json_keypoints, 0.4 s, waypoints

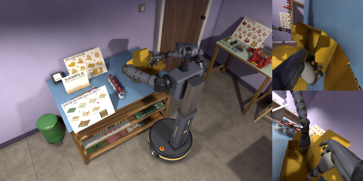R 561 -50 991, 24 47 -85, 47 71 52, 72, tips 15 -13 123, 16 105 123, 6 44 74, -10 40 66, -21 39 60. L 632 127 862, 60 0 -80, 28 94 21, 0, tips 22 -36 106, 19 -51 107, 7 -46 62, -10 -43 56, -22 -42 51. Base. Camera -803 984 2397, 58 -35 -74, -52 -85 0
{"right": {"points": [531.9, -105.9, 1093.1, 539.5, -82.8, 966.9, 582.7, -17.3, 1015.0], "thumb": [15.3, -12.5, 122.9], "index": [15.6, 105.4, 123.4], "middle": [6.2, 43.7, 74.5], "ring": [-9.7, 40.1, 66.3], "little": [-21.3, 39.0, 59.7]}, "left": {"points": [559.1, 126.8, 957.1, 634.4, 136.0, 863.6, 628.8, 117.3, 859.4], "thumb": [21.5, -35.9, 106.0], "index": [19.3, -50.7, 107.4], "middle": [6.7, -45.6, 62.1], "ring": [-9.9, -42.9, 56.1], "little": [-21.9, -42.2, 50.8]}, "base": [0.0, 0.0, 0.000]}

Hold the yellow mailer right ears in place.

{"right": {"points": [535.4, -137.7, 1069.4, 531.8, -113.3, 943.1, 556.7, -37.9, 991.1], "index": [15.6, 105.5, 123.3], "middle": [6.2, 43.3, 74.5], "ring": [-9.8, 40.2, 66.0], "little": [-21.0, 39.3, 59.9]}, "left": {"points": [559.2, 126.3, 948.5, 633.7, 135.5, 854.4, 628.0, 116.8, 850.2], "thumb": [20.2, -54.1, 95.3], "index": [23.1, -34.7, 95.9], "middle": [6.7, -45.5, 62.7], "ring": [-10.0, -43.2, 56.0], "little": [-21.2, -41.4, 51.4]}}
